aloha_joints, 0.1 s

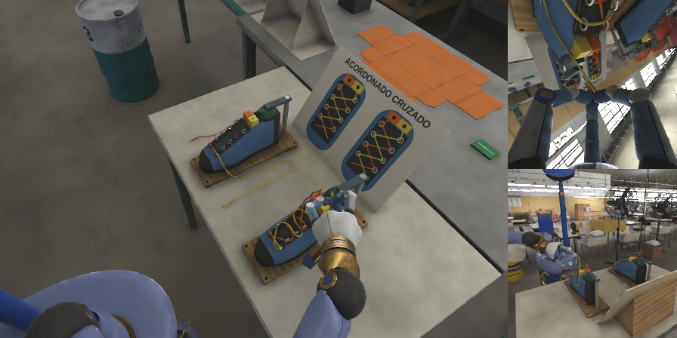R joints 76 77 96 101 -34 34 -79, 631 -23 231, 60 71 -36, -21 58 78, 0, tips 0 -9 132, 9 5 133, -4 2 133. Torso joints 452. Base. Camera 279 -277 856, 31 53 -79, 86 -50 0
[1.328, 1.345, 1.683, 1.754, -0.593, 0.601, -1.373, 0.00, 0.000, -0.009, 0.132, 0.009, 0.005, 0.133, -0.004, 0.002, 0.133, 0.452, 0.000, 0.000, 0.000]

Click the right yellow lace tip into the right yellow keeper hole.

[1.310, 1.521, 1.687, 1.814, -0.625, 0.460, -1.476, 0.00, 0.000, -0.007, 0.131, 0.005, 0.003, 0.130, 0.001, -0.001, 0.129, 0.452, 0.000, 0.000, 0.000]
